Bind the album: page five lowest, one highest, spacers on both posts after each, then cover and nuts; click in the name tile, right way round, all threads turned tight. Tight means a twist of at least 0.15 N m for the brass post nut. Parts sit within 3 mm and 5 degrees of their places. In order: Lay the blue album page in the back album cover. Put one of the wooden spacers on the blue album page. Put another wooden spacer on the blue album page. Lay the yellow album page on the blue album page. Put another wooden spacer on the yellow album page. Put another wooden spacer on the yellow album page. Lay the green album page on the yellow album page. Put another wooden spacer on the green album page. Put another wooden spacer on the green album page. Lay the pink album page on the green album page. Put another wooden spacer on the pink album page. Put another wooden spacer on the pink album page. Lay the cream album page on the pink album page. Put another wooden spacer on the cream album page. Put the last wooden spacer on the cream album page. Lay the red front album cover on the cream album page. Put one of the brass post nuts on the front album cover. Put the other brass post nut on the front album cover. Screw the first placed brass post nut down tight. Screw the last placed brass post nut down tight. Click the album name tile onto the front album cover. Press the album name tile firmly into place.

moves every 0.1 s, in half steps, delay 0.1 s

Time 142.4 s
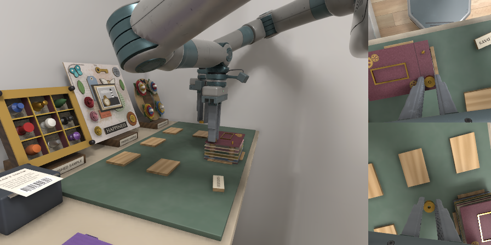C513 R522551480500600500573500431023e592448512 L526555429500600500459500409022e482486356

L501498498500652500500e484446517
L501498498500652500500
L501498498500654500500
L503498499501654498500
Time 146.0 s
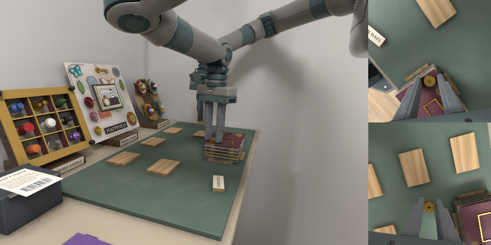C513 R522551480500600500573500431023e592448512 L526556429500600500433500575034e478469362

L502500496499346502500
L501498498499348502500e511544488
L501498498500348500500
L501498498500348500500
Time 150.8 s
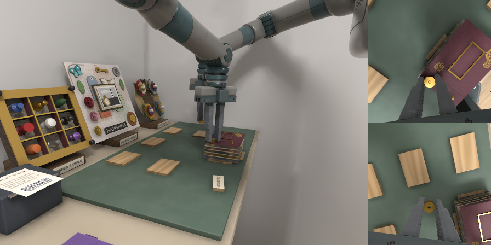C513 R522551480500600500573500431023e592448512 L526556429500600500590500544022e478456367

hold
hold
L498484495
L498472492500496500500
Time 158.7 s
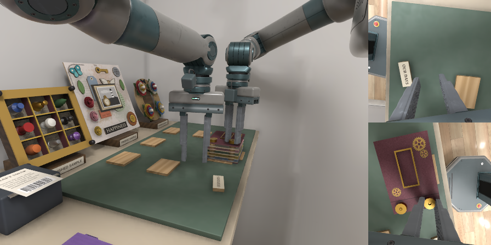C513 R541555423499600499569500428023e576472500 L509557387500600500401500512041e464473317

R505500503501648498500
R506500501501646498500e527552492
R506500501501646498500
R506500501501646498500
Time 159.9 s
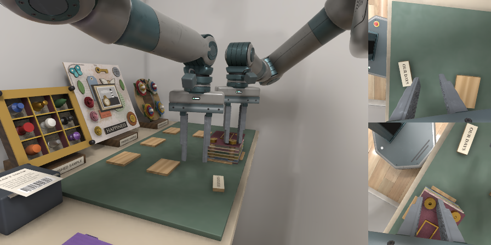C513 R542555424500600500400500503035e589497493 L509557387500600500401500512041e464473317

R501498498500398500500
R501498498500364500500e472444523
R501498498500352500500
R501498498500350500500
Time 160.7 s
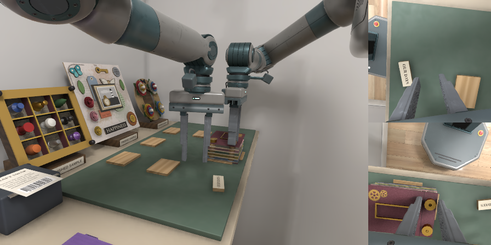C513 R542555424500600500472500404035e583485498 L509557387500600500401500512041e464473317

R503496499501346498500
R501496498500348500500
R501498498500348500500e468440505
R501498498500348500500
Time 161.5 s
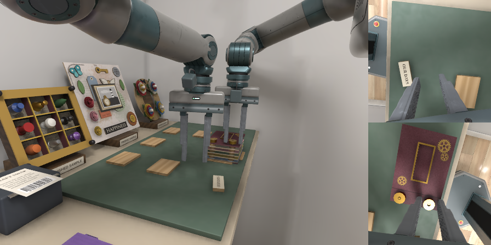C513 R542555424500600500598500482035e573467499 L509557387500600500401500512041e464473317

R501498498500348500500
R501498498500346500500
R501498498500346500500
R503498499500346500500
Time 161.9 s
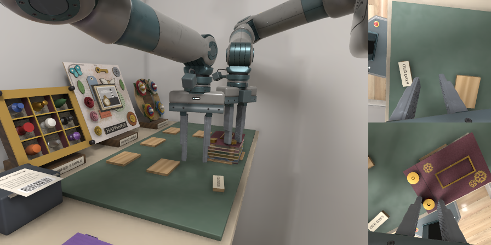C513 R542555424500600500579500561035e567458498 L509557387500600500401500512041e464473317

R503496499500348500500e459430478
R503496499500348500500
R501496498500348500500
R501498498500346500500
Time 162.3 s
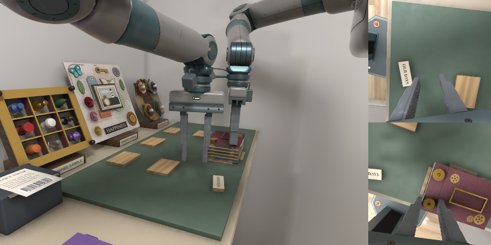C513 R542555424500600500518500598035e561447495 L509557387500600500401500512041e464473317

R501498498500346500500
R503498499500354500500
R502498501500394500500
R502498501500438500500
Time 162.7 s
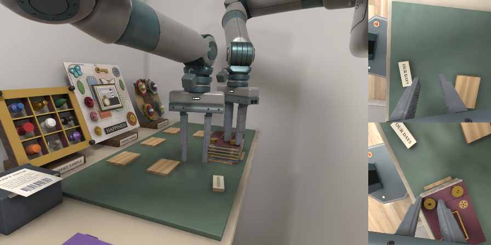C513 R542555424500600500432500574035e554437490 L509557387500600500401500512041e464473317

hold
hold
R503498499
hold
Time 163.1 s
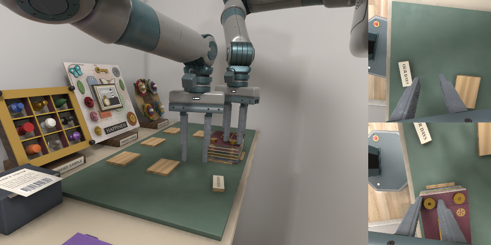C513 R542555424500600500420500560035e552433488 L509557387500600500401500512041e464473317

R504498497500508500480e506512506
R502500496500548500500e540566540 Le498498499
R503500499500592500500e562598554
R504500502500628500500
R504500502500644500500
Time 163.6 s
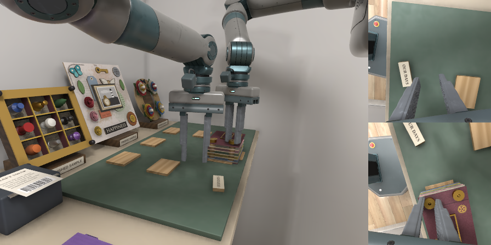C513 R541555423500600500428500569023e556440492 L509557387500600501401500512041e464472317

R504500502500652500500
R504500502500654500500
R502500501500654500500
R502500501500652500500
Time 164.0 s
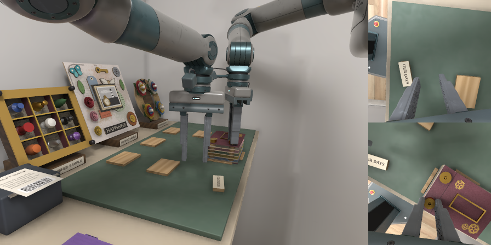C513 R542555424500600500507500600023e564453497 L509557387500600500401500512041e464472317

R504500502500652500500
R504500502500654500500
R504500502500654500500
R504500502500654500500
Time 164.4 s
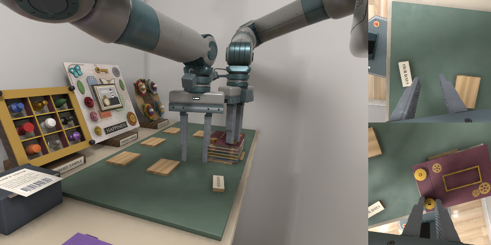C513 R541555423500600500579500562023e570463499 L509557387500600501401500512041e464472317

R504500502501654498500
R504500502501654498500
R504500502501654498500e529554497
R505500503501652498500
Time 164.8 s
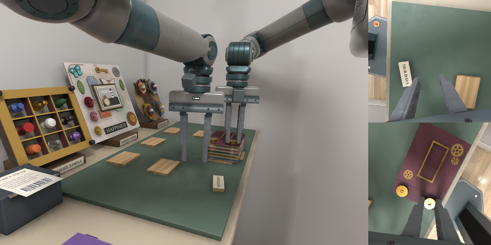C513 R541555423500600499598500483023e576473499 L509557387500600501401500512041e464472317

R505500503501648498500
R505500503501644498500e523542492
R505500503501646498500e520536492
R506500501501648498500
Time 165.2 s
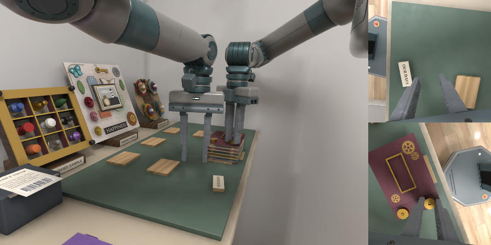C513 R541555423500600500563500422023e580481498 L509557387500600501401500512041e464472317

R506500501501650498500
R506502501500652500500e526552485
R506502501500654500500
R506502501500654500490
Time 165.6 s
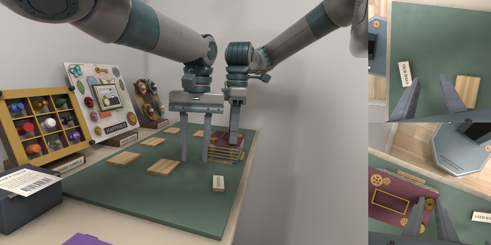C513 R541555424500600500477500403023e584488497 L509557387500600500401500512041e464472317

R504500500500654500500
R504500500498652499500e529556475
R504500500498652499500
R504500500500648500512
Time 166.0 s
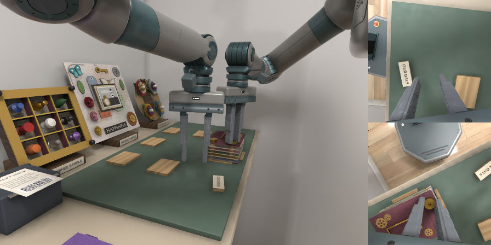C513 R541555424499600500418500443022e589497493 L509557387500600501401500512041e464472317

R504502500500578500500
R504500500500488500500e495490504
R504500500500410500500
R504500500501368498500
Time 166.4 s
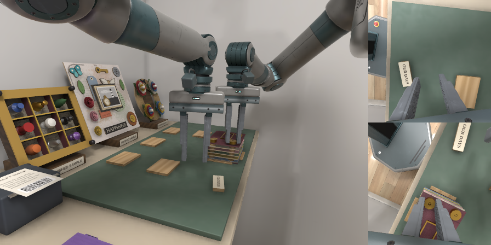C513 R541555424500600500400500505022e592503490 L509557387500600501401500512041e464472317

R503500499500352500500
R501498498500348500500e468438526
R501498498500348500500
R501498498500346500500
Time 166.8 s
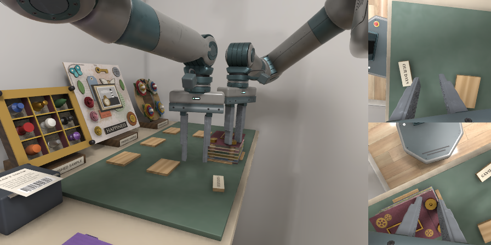C513 R542555424500600500425500434034e588495494 L509557387500600500401500512041e464472317

R501498498500346500500
R503498499500346500500e468438517
R503498499500348500500
R503498499500348500500
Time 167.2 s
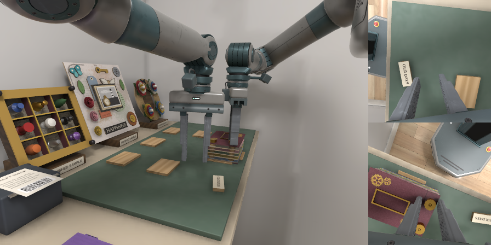C513 R542555424500600500499500400034e583485498 L509557387500600500401500512041e464472317

R501498498500348500500
R501498498500346500500
R501498498500346500500e466440504
R501498498500346500500
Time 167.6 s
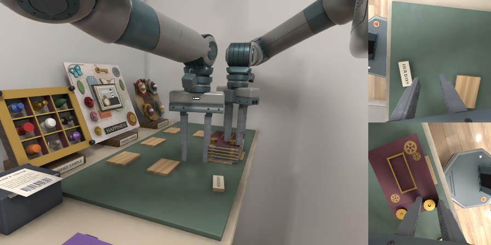C513 R542555424500600500574500432034e578477499 L509557387500600500401500512041e464472317

R503498499502348501500
R503498499502348501500
R503498499500348500500
R503498499500346500500e464436492
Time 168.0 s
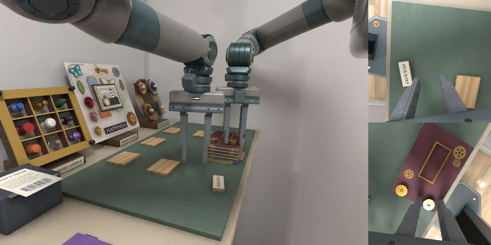C513 R542555424500600500600500509034e573468499 L509557387500600500401500512041e464472317

R501498498500346500500
R501498498500346500500
R501498498500348500500
R501498498500348500500
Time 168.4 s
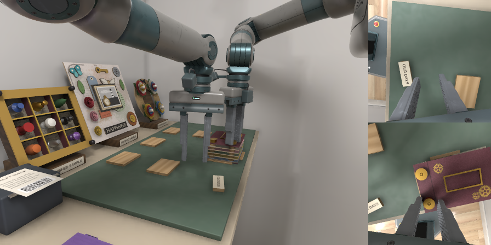C513 R542555424500600500568500574034e567458498 L509557387500600500401500512041e464472317

R502498501500348500500
R502498501500346500500
R503498499500346500500
R503498499500350500500
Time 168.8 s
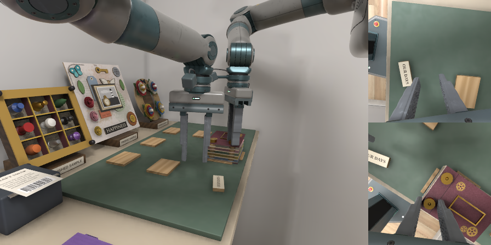C513 R542555424500600500481500598034e561448496 L509557387500600500401500512041e464472317

R503498499500384500500
R503498499500430500500
hold
R503498499
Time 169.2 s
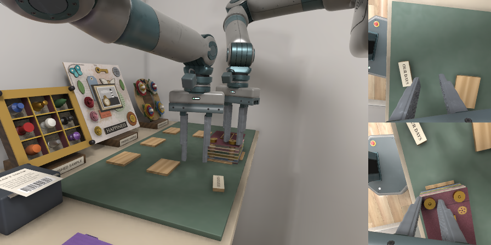C513 R542555424500600500423500564034e556440492 L509557387500600500401500512041e464472317

hold
hold
R501498498500546500480
R501498498500592500500
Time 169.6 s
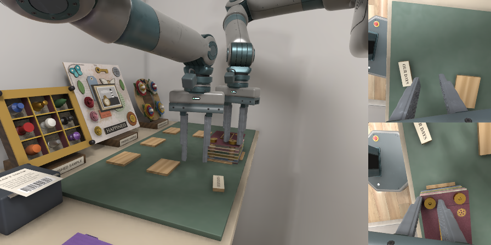C513 R542555424500600500420500561034e556439492 L509557387500600500401500512041e464472317

R503500499500630500500
R503500499500646500500
R503500499500652500500
R503500499500654500500
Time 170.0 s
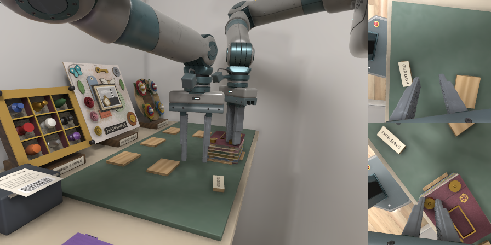C513 R542555424500600500466500594023e560446495 L509557387500600500401500512041e464472317

R503500499500654500500
R502500501500654500500
R504500502500652500500
R504500502500652500500e534554509
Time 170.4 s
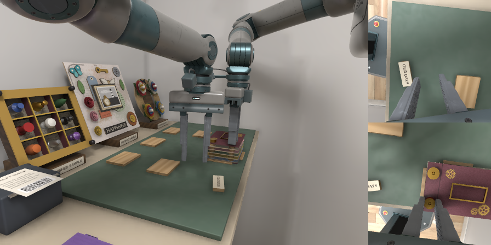C513 R542555423500600500547500588023e566457498 L509557387500600500401500512041e464472317

R504500502500654500500
R504500502500654500500
R504500502500654500500
R505500503500654500500
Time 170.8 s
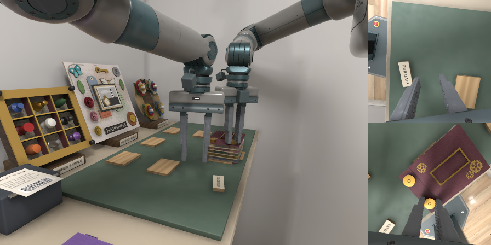C513 R541555423500600500597500524023e572466499 L509557387500600501401500512041e464472317

R505500503500654500500
R505500503501654498500e531554496
R505500503501652498500
R505500503501652498500
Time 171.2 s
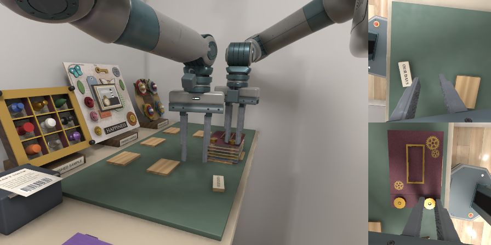C513 R541555423500600500583500444022e577475499 L509557387500600501401500512041e464472317

R505500503501654498500
R506502501501654498500e529556488
R506502501501654498500
R506502501500654500500
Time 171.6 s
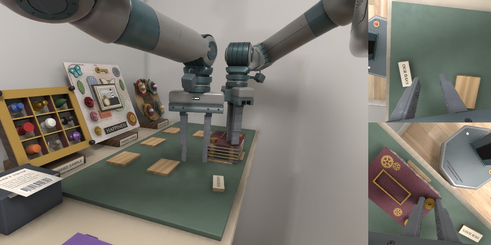C513 R541555423500600500524500403022e582484498 L509557387500600500401500512041e464472317

R506502501500652500500e529554484
R506500501500652500500
R506500501498652499500
R505500498498654499500
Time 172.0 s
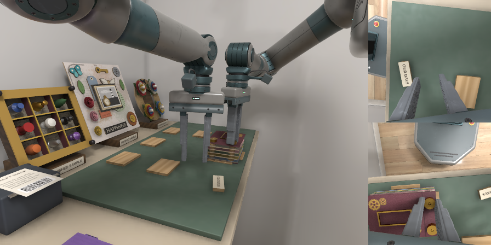C513 R541555424499600500436500423022e587493495 L509557387500600500401500512041e464472317

R505500498500654500500e529558470
R505500498500638500512
R505500498500560500500
R501500498500470500500
